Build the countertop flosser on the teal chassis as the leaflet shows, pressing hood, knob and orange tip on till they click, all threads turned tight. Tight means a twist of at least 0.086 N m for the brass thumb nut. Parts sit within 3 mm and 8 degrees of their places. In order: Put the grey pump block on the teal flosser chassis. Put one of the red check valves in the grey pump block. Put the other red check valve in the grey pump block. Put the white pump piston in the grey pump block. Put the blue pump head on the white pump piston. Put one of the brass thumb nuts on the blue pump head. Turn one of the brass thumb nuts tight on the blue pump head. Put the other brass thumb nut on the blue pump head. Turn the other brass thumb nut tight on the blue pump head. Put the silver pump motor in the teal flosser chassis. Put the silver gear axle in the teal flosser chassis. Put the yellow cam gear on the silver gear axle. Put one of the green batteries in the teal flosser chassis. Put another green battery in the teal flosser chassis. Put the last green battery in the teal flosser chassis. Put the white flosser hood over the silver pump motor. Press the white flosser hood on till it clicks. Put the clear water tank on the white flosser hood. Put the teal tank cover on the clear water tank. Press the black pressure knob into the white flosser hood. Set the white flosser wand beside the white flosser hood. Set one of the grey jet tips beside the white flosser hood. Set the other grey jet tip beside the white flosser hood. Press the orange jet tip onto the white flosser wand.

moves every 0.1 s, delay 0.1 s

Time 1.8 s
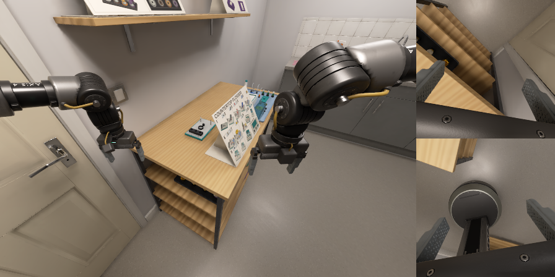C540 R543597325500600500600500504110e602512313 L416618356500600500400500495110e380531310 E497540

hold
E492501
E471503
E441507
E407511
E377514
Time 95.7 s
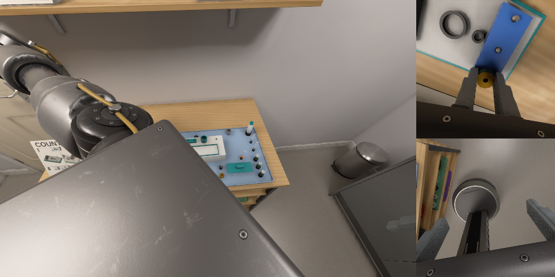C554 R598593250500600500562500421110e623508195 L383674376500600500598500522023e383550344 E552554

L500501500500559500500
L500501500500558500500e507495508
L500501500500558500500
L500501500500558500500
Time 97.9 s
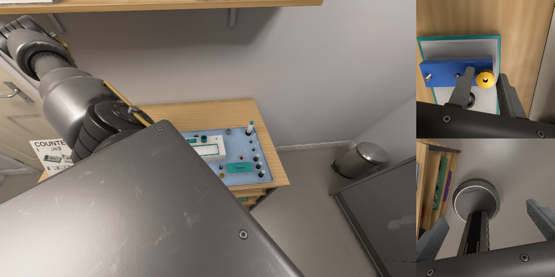C554 R598592250500600500562500421110e623508195 L383674376500600500488500401033e390545353 E552554

L499500500500439500500e492502491
L499500500500438500500
L500499500500438500500
L500499499500437500500e492505491
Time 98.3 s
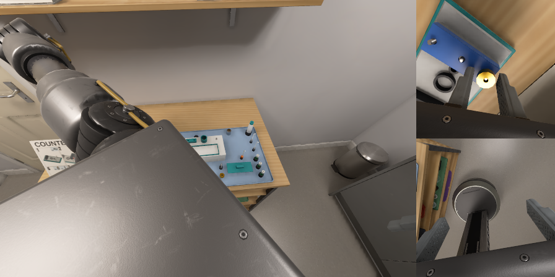C554 R598592250500600500562500421110e623508195 L383674376500600500558500418033e388547350 E552554

L500500499500438500500
L501500500500437500500e490507488
L500500500500438500500
L500499501500437500500
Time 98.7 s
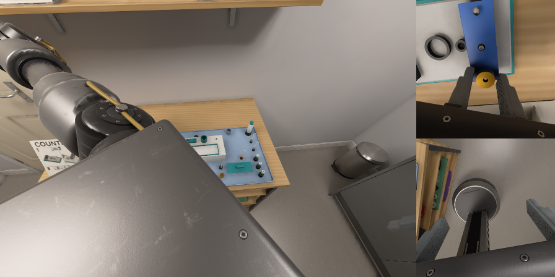C554 R598592250500600500562500421110e623508195 L383674376500600500599500486033e385548347 E552554

L499500500500437500500e491509488
L500499500500438500500
L501500499500438500500
L500499499500438500500e490512486
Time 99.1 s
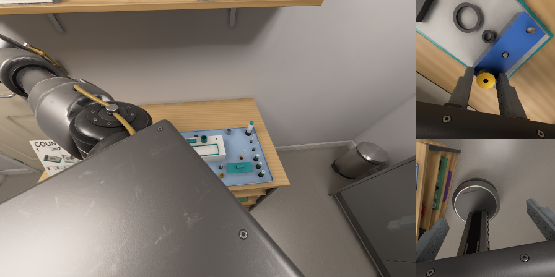C554 R598592250500600500562500421110e623508195 L383674376500600500577500563033e381551342 E552554

L500500500500437500500
L500500500500438500500
L500500500500438500500e493515488
L500500500500437500500
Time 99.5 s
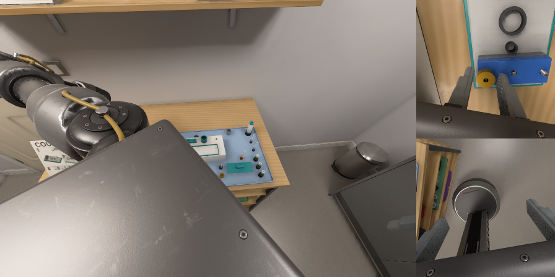C554 R599592250500600500562500421110e623508195 L383674376500600500507500600033e378556337 E552554

L500500500500438500500e493519484
L500500500500437500500
L500499500500438500500
L500499500500437500500
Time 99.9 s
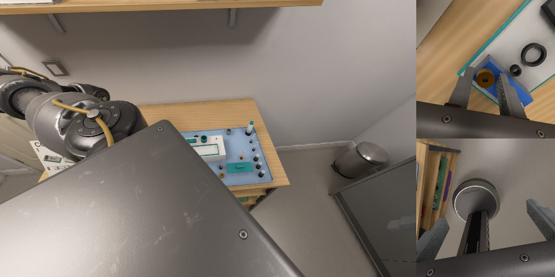C554 R598592250500600500562500421110e623508195 L383674376500600500432500573033e375563331 E552554

L500500500500438500500
L500500500500438499500e498522488
L500500500500438499500
L500500500500437500500
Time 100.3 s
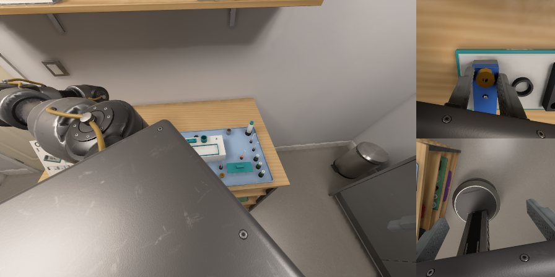C554 R598592250500600500562500421110e623508195 L383674376500600500400500501033e374569327 E552554

L500500499500437500500
L500500500500449500500
L500500499500471500500
hold
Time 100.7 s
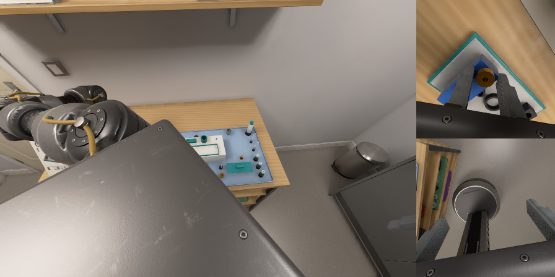C554 R598592250500600500562500421110e623508195 L383674376500600500429500430033e374577323 E552554

hold
L501499500500501500486
hold
hold
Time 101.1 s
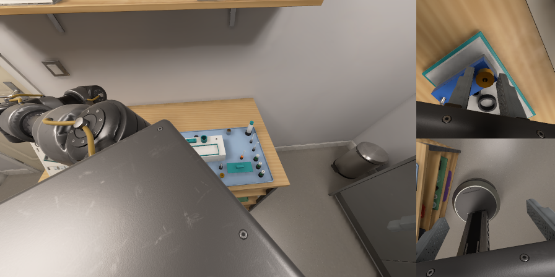C554 R598592250500600500562500421110e623508195 L383674376500600500435500424033e374577323 E552554

L500500500
L500500500500512500491
L500500500500534500500e500493506
L500500500500553500500
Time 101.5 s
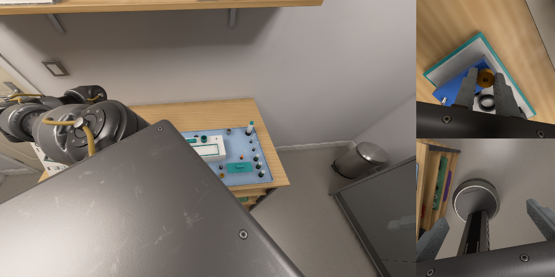C554 R598592250500600500562500421110e623508195 L383674376500600500432500427024e374577323 E552554

L500500500500561500500
L500500500500563500500
L500500500500562500500
L500500500500563500500e502481511
